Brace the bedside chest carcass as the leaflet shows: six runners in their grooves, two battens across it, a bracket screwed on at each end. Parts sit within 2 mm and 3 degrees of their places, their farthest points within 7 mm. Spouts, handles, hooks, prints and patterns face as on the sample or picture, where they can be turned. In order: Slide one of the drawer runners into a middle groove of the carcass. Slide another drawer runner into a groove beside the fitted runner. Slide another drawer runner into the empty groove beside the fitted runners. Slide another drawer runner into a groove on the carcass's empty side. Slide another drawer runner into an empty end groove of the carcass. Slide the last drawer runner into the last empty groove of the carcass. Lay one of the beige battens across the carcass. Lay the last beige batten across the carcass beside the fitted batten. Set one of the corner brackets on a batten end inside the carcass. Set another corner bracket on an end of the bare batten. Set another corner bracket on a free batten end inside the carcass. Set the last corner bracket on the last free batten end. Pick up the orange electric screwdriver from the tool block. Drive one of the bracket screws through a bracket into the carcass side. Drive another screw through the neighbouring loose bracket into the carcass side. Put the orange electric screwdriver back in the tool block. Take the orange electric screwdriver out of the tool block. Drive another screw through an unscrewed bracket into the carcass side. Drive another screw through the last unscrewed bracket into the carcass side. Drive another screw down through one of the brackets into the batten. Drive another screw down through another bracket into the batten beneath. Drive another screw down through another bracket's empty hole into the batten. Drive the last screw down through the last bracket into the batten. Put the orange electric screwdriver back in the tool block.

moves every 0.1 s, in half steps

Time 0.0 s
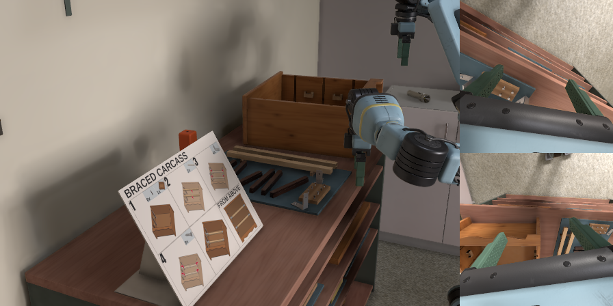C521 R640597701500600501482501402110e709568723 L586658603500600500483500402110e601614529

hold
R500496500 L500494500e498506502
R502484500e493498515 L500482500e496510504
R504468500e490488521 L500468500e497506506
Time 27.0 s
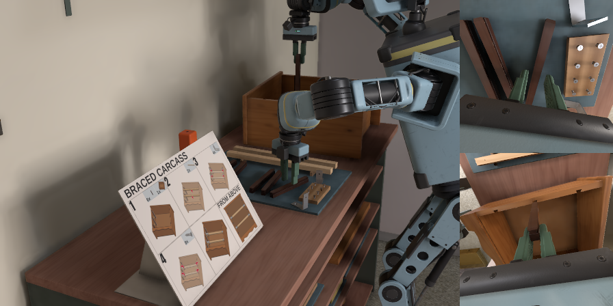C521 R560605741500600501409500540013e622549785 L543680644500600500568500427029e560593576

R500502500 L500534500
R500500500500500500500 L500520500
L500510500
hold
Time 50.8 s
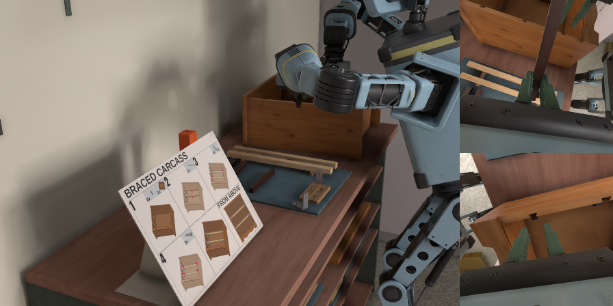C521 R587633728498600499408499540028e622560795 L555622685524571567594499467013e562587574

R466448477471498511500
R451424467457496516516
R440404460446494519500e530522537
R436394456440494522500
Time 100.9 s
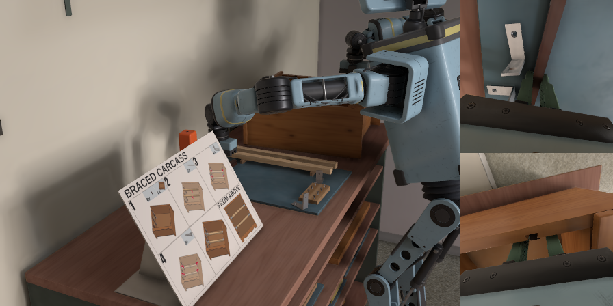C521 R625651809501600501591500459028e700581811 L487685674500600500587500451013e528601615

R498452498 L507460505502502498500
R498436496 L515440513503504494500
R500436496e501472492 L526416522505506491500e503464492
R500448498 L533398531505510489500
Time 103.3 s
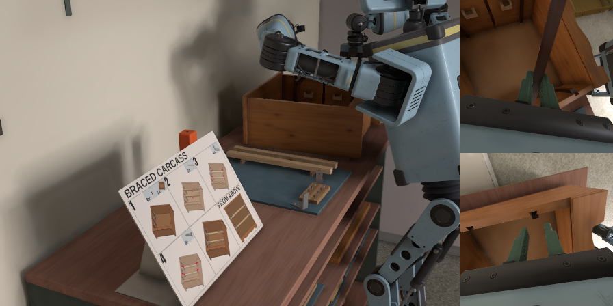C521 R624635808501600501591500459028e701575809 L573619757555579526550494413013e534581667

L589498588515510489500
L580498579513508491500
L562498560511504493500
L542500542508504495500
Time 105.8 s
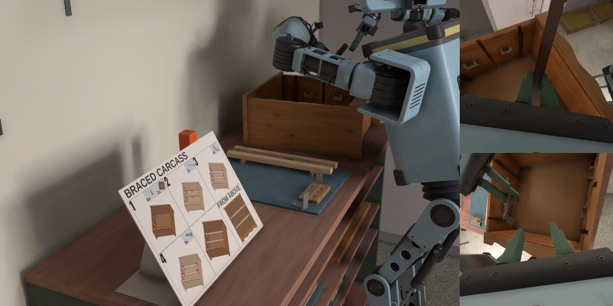C521 R618603792447581476499527596044e720583807 L593618777563571530543500410013e544586686

R488464477532440541500
R486474479525454534500
R487484485518468524500
R491496491509482513500
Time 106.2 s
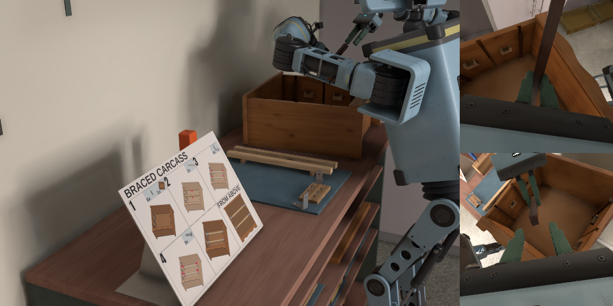C521 R615597788437572470460503592044e721586807 L593618777563571530543500410013e544586686

R493502495505494506500
hold
R500500498500500500500
hold
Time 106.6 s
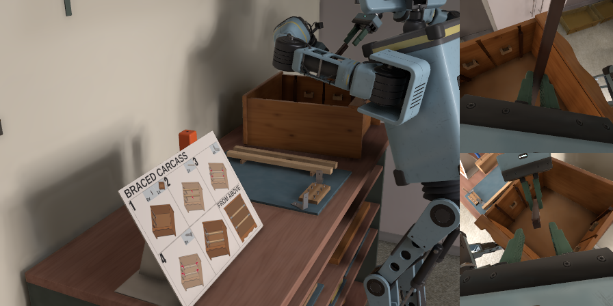C521 R614597787436571469457500590044e721586807 L593618777563571530543500410013e544586686

hold
R498506500498500502488
R494510501
R490518499498502502500
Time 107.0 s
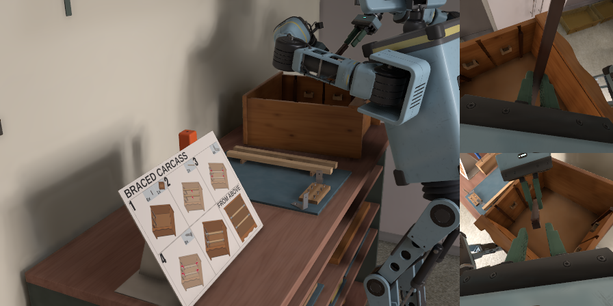C521 R613599787435570469457501590032e721586807 L593618777563571530543500410013e544586686

R483524494498502504500
R477528490
R475528490498500502500
R479522492
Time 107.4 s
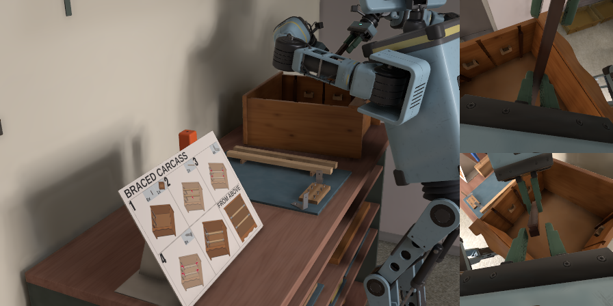C521 R608605785434568468458501591032e720588808 L593618777563571530543500410013e544586686

R487516493
hold
R498502498
hold
R500500500
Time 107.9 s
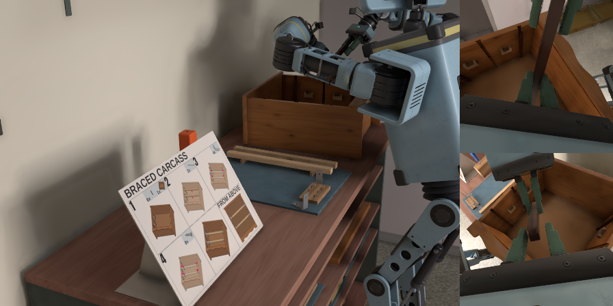C521 R607606784434568468458501591032e718588808 L593618777563571530543500410013e544586686

R500500502500500500468
hold
R500500500
hold
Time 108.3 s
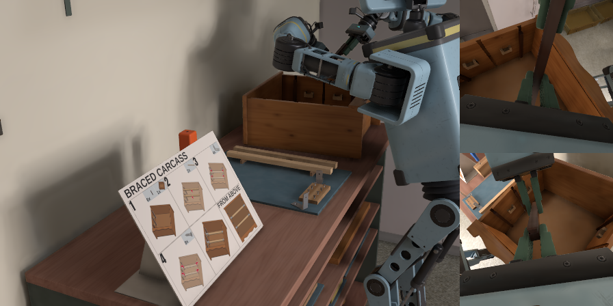C521 R607606784434568468458501591013e718588808 L593618777563571530543500410013e544586686

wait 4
L500500500502500500521
hold
hold
hold
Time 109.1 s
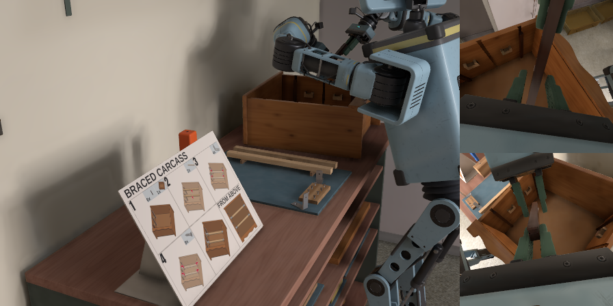C521 R607606784434568468458501591013e718588808 L593618777563571531543500410034e544586685

hold
hold
L498496498
L494492497
R500498502500502498500 L487486493
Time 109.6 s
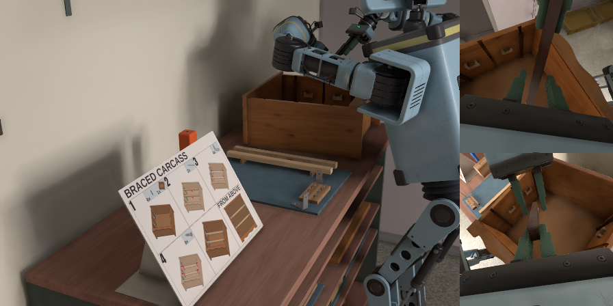C521 R607606784434568468458501591013e718588808 L592617777563571531543501410034e544586685

R498498504495506494500e498490500 L483480492
R495498511489516487500 L483478492
R492498519482528478500 L485482493
R489500527475542466500 L489494495
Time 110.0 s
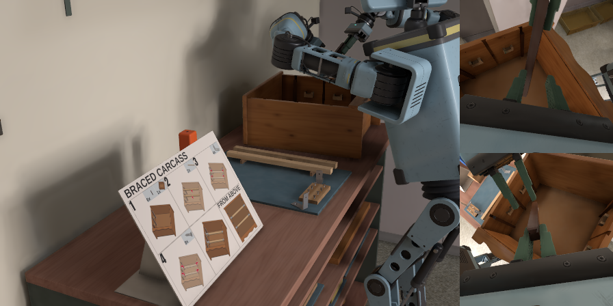C521 R606606787438573472475516595013e716585809 L589613775563571531543500410034e543584683

R485496538468556457500e456460502
R484496542465564453500 Le500494502
R484492542470568455500 L500500500
R484488542474572456500
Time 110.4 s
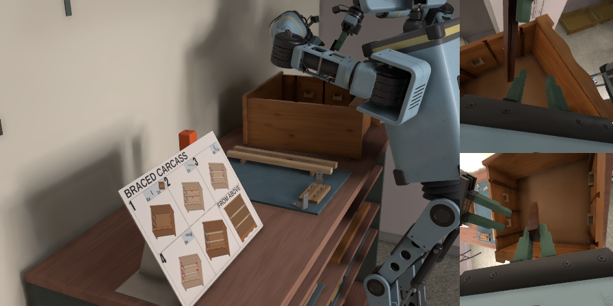C521 R602604796453586479531538587013e705575809 L589612775563571531543501410034e543582682

R484498544474576456500
R482494544478578458500
R484492544482580460500
R484492542486582463500e436454480
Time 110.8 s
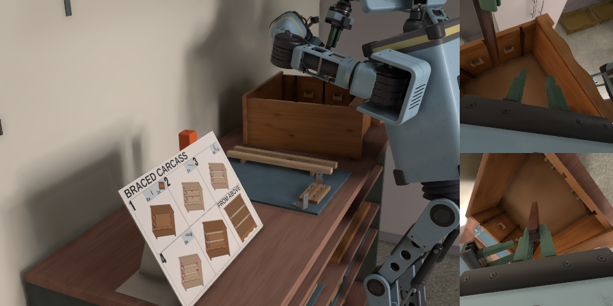C521 R599603806473595488584530545013e691566807 L589613775563571531543501410034e543583683

R484494542493582465500
R486492542497582466500
R486494542499582470500
R487498537502572474500
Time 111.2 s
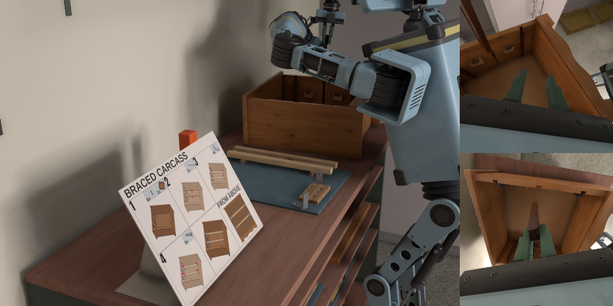C521 R596601815492600497599508485013e677558801 L589612775563571531543501410034e543583683

R491506531504558480500
R494512521503540488500
R497514510501522494500
R498510504502510496500
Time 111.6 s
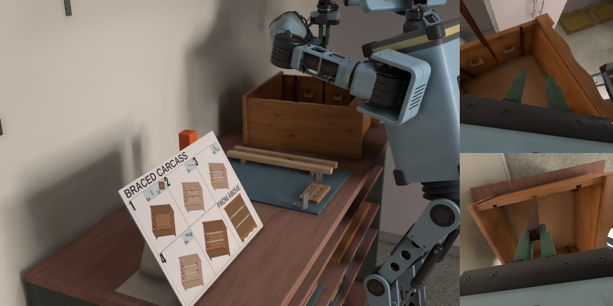C521 R595603819500600500591500460013e668558799 L589613775563571531543501410034e543583683

hold
hold
R500500500
hold
R502502502
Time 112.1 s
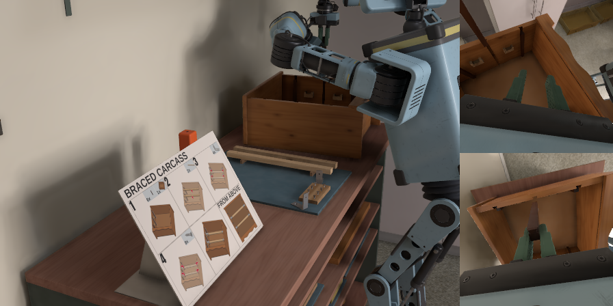C521 R594604819501600500591500459013e668558799 L589613775563571531543501410034e543583683

R502502504
R505502506
R507504507
R507504507
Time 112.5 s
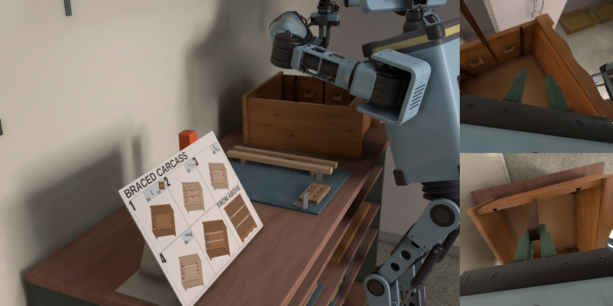C521 R596604821501600500591500459013e669558799 L589613775563571531543501410034e543583683

R505502506
hold
hold
R500500500
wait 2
R500502502
